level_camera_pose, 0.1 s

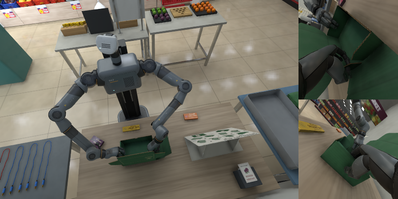R -257 1146 264, 45 89 -6, 87 -42 26, 9, tips 17 38 121, 25 63 124, 6 62 125, -14 44 58. L 1 1147 274, 25 90 -36, 95 -15 29, 0, tips 17 -36 108, 24 -51 109, 6 -45 63, -14 -43 56. Base. Camera 1975, -3 83 55, 100 4 0
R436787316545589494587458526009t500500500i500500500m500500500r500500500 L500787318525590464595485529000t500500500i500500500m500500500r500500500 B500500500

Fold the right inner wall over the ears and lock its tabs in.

R435787316545589494587458525000t504524489i499485494m500483491r500499499 L501787318526589464594484529000t506479486i499517488
